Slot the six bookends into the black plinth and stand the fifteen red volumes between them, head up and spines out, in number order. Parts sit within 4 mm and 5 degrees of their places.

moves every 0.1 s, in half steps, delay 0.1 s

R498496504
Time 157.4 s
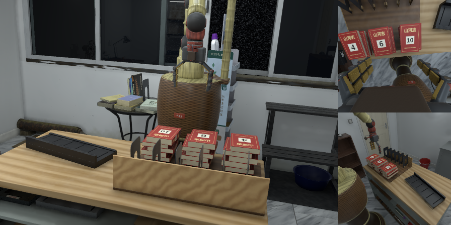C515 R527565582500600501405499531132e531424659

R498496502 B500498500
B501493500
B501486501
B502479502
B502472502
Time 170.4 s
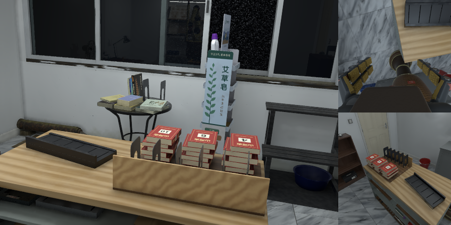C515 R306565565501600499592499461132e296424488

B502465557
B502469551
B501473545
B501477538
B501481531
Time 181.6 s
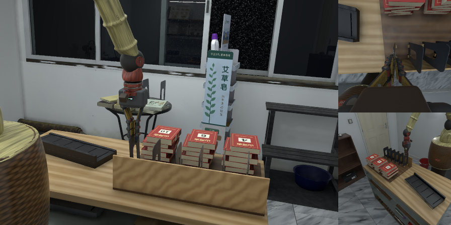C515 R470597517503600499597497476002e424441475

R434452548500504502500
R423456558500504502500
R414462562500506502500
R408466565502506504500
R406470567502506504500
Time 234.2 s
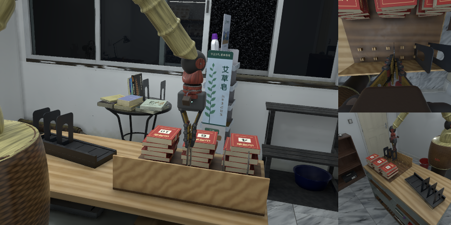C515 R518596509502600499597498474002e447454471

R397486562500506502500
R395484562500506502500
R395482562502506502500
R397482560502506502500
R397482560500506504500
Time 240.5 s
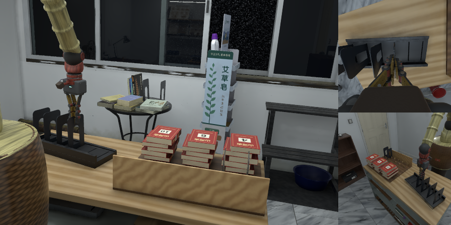C515 R403605578500600500589500455002e391455509

R502496498
hold
hold
R500496498500500500522
hold
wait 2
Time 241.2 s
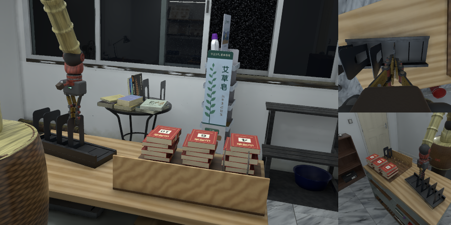C515 R402605578500600500589500455002e391455509

hold
hold
hold
hold
hold
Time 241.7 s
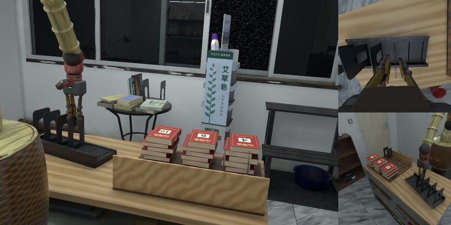C515 R402605578500600500589500455028e391455509

hold
R502494496
R502488496
R504480496
R506468495
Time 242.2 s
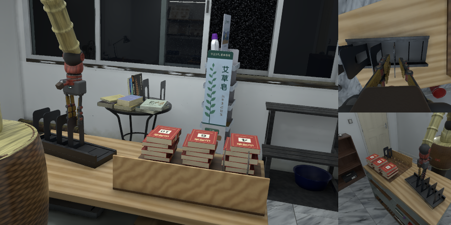C515 R402605578500600500589500455028e391455509

R513460491
R523456484
R538458474498498500500
R553462465498496500500
R570472455500496500500
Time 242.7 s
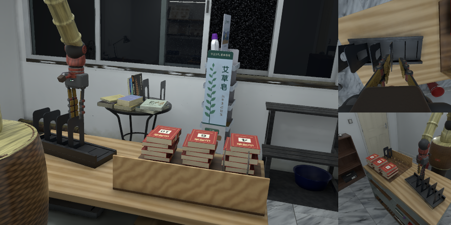C515 R408595574500600500590500456028e394448502

R583482448500496500500
R593488441500496500500
R597492439500494500500
R598494436500494498500
R598494434498494498500
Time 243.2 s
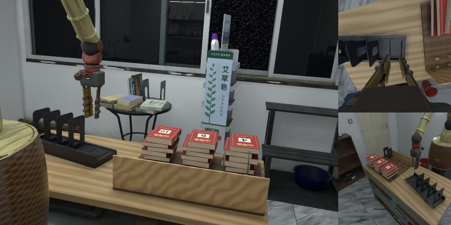C515 R429592561499600500591501459028e405444493

R596494437498494498500
R596494437
R596494437500496498500
R596492437500494498500
R596492437500494498500
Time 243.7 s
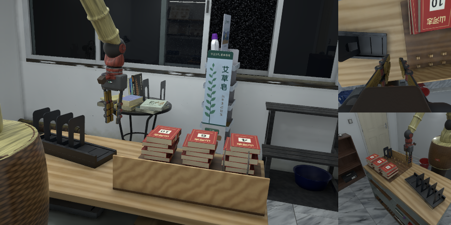C515 R451591547499600500593501463028e414443487

R597492439500494498500
R597494439498494498500
R595494439498494496500
R594494437500496496500
R594492437500496498500
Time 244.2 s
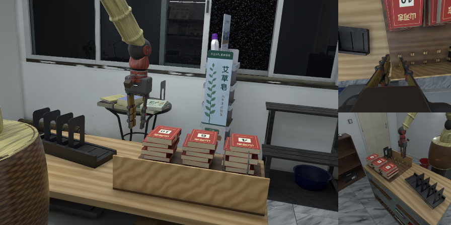C515 R478590530499600500595501469028e428444478

R594492437500494498500
R595492439498494498500
R595492439498494498500
R595494439500494498500
R591494439
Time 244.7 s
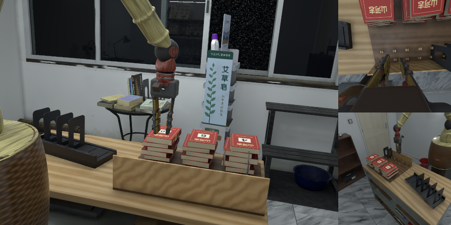C515 R500589517499600500596501473028e438447472

R585492444500496498500
R572492451498496498500
R559494460498496498500
R541494470
R526494479500498498500
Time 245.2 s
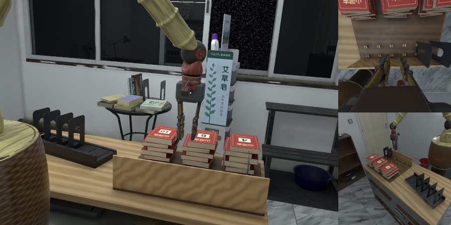C515 R522589503499600500597501477028e450452466

R513494489
R504496496
R498496498500500498500
hold
R498496498
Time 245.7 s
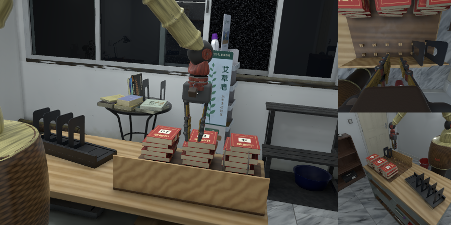C515 R525589501499600500597501477028e450452465

hold
hold
R496496498
R494496499
hold
hold
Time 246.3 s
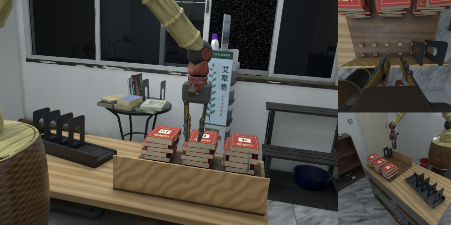C515 R525589501500600500597500477028e450452465

hold
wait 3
R508496495
R521496492
R545498488500500498500
R565500484
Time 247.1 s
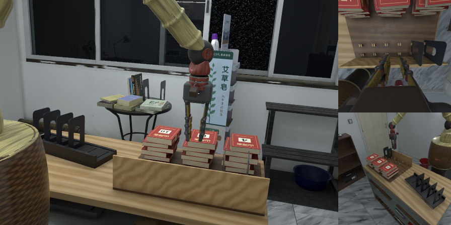C515 R527589500500600500597500477028e453454465

R582500478500500496500
R588502478
R579512480500502496500
R561524484
R535540489
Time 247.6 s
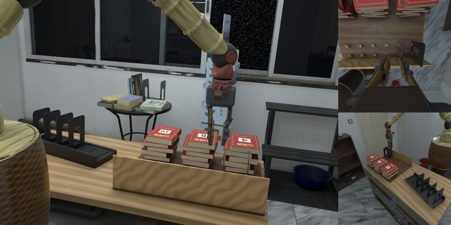C515 R548591496501600500597499476028e464466464

R515548493
R502548496
R500540498
R498530498
R498520498
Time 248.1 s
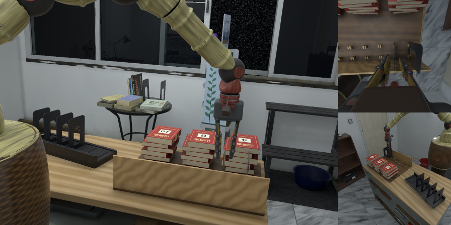C515 R552603495502600499597498476028e468474464

hold
hold
hold
R496496498
hold
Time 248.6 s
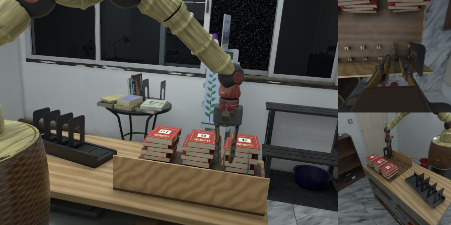C515 R552605495502600500597498476028e468474464

R498496498500500500472
R498496498
hold
hold
hold
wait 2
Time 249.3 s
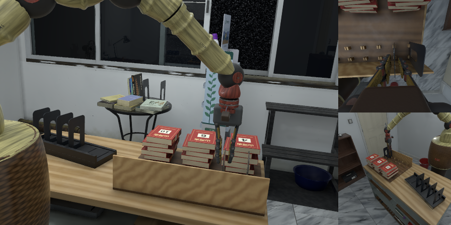C515 R552605495502600499597498476015e468474464

hold
hold
hold
hold
hold
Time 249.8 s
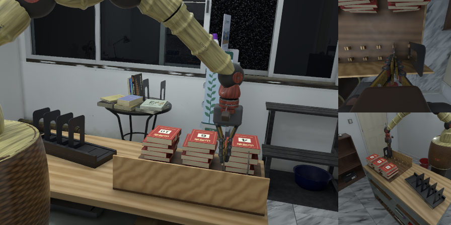C515 R552605495502600499597498476002e468474464

R496494498
R496490498
R496482498
R492474501
R482468506
R469466515
R452466525500502502500
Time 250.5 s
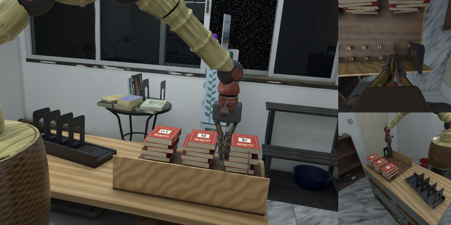C515 R551602495503600499597497476002e467471464

R431470535
R420474544500504504500
R408480551500506502500
R401486558500506502500
R395488558500506502500
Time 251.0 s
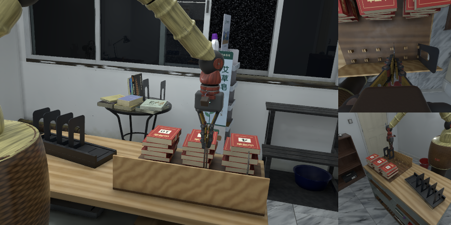C515 R532596506502600499596498473002e454459470

R395488558500506502500
R393488558502506502500
R393490558502504502500
R395488558502506504500
R395488558500506504500
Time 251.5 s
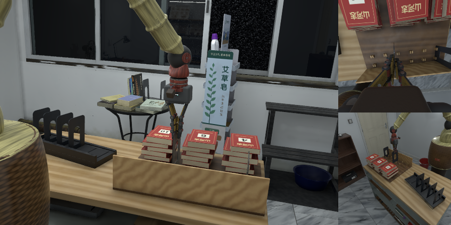C515 R506594521502600499595498469002e440451477

R395488560500506502500
R393490560500504502500
R393488560502504502500
R395486558502506502500
R395488558502506502500
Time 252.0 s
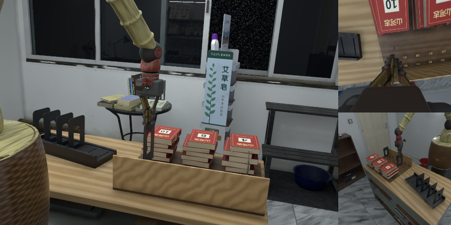C515 R483592535501600499593499464002e429447482

R395488558500506504500
R393490558500506504500
R395488560502506504500
R395488560502506502500
R395488560
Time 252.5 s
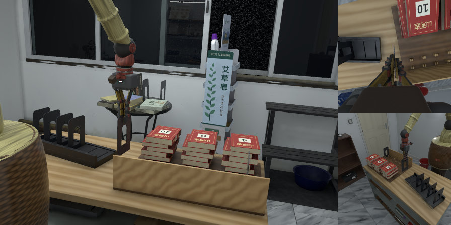C515 R457591550500600500591500459002e416445489

R395490558500504502500
R403494553502506504500
R414500548
R431508539502504502500
R447514531
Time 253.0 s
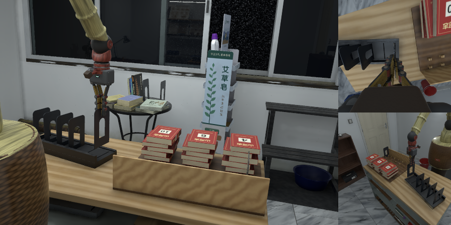C515 R431590566499600500590501455002e403445497

R464520522
R479522510
R490518503
R498510500502502502500
R500504498
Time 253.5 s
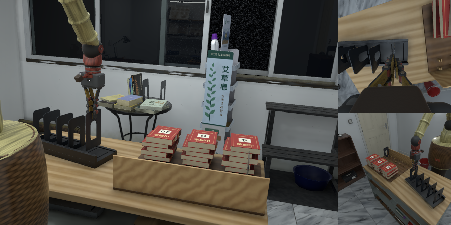C515 R424596570499600500589501455002e401449500

hold
hold
hold
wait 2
R502496498
hold
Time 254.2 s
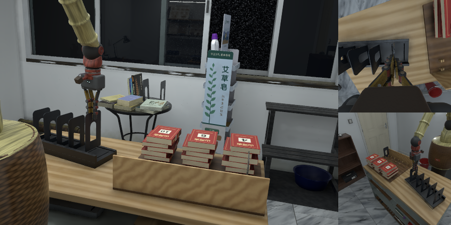C515 R424597570499600501589501454002e402449501

hold
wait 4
R496496496
R487498495500500498500
R479500494498498498500
R473502494498498498500
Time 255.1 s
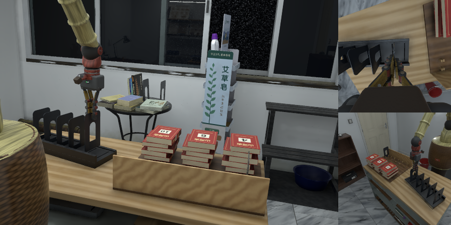C515 R422597569500600500589501454002e400449501

R480502496
R488504497500500498500
R496506496
R500508496
R502508498
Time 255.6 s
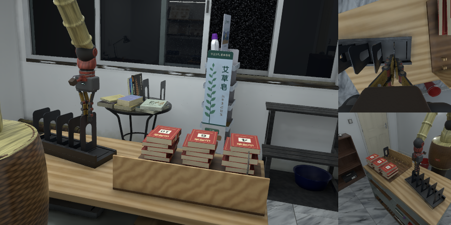C515 R419599569501600500589499455002e399450502

R502508498
R500508498
R500504498
hold
hold
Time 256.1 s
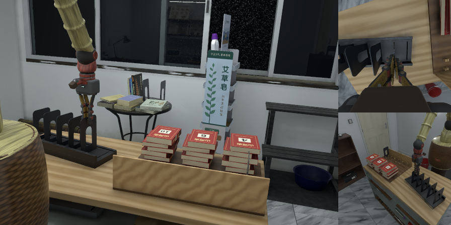C515 R419602569501600500589499455002e399451503

hold
R500500498
R500504498
R500510498
R502510498
R502510496
R502506496
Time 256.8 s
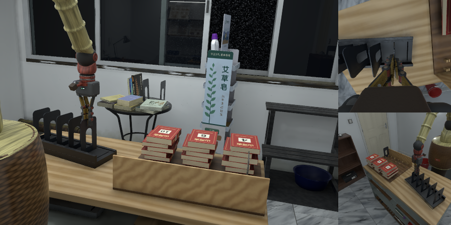C515 R419604569501600500589499455002e400453504

R500502496
hold
hold
R500498498500500500522
hold
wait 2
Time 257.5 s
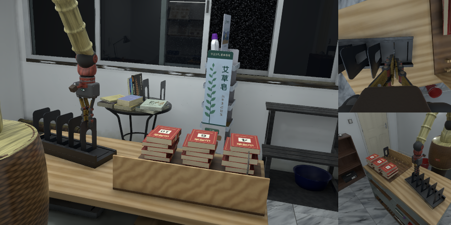C515 R419605569501600500589499455002e400453505

hold
hold
hold
hold
R502494498
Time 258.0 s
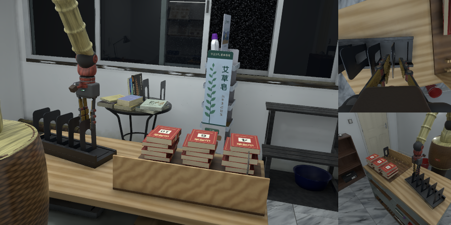C515 R419605569501600500589499455028e400454505

R502488498
R502478496
R502468496
R511462491
R523456486
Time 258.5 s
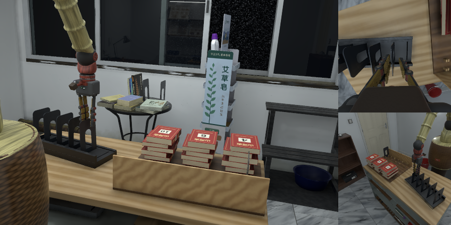C515 R419601569501600500589499455028e399450502

R540458474500498500500
R555462467500496500500
R570470457
R584480450500496500500
R593488443500496500500
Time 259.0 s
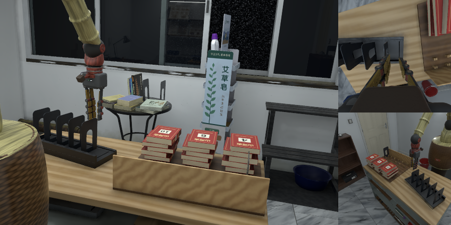C515 R431593562501600500590500456028e405445494

R599494440498494500500
R601492440498494498500
R601494440500494498500
R599492440500494498500
R599492440500494498500
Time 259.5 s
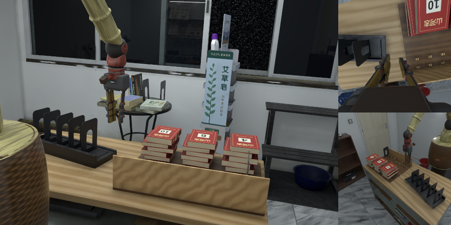C515 R456592547500600500592501461028e418444487

R599492440500494498500
R599494440498494498500
R597494441498496498500
R597494441498496498500
R597492441500494498500
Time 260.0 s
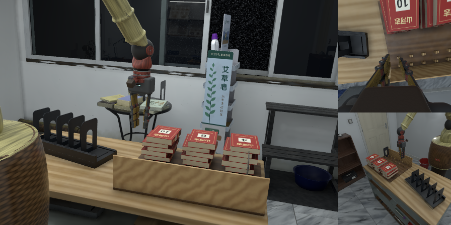C515 R481591533499600500594501465028e430446480

R597492439500494498500
R597492441500494498500
R597494441500494498500
R597492441
R597492441500496496500
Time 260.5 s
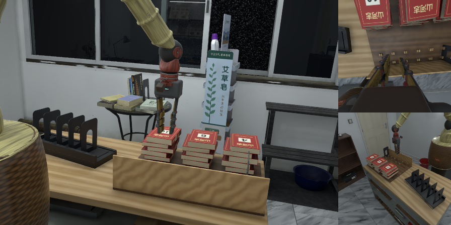C515 R506590518499600500596501470028e443450473

R597492441498494498500
R597492441498494498500
R593492443500494498500
R585494446
R574492453500496498500
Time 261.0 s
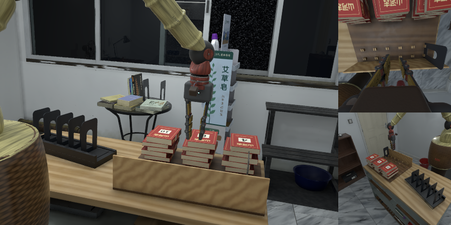C515 R531589504499600500597501475028e455457466

R559492462
R544492472500496498500
R526496481
R515496489
hold
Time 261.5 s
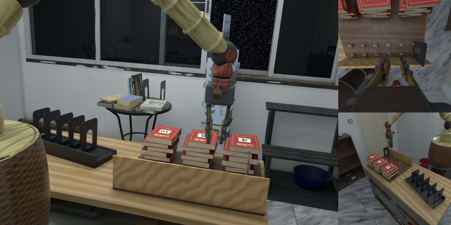C515 R544589497499600500597501477028e461462463

hold
hold
hold
hold
R496496498
R494496499
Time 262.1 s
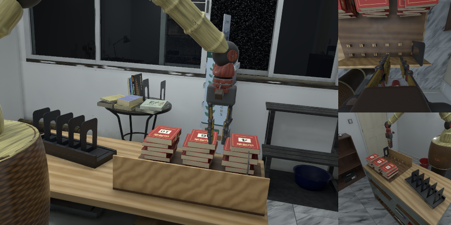C515 R544588496499600500597501477028e461462463

hold
hold
hold
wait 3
R508494495
R521496492
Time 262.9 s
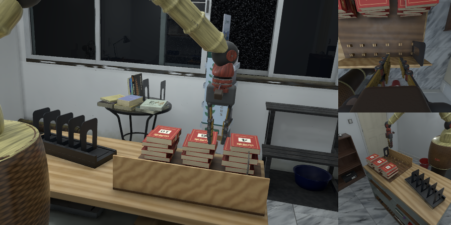C515 R544588496499600500597501477028e461462463

R545496486500500498500
R567500482
R586498478
R590504477500500498500
R580514480
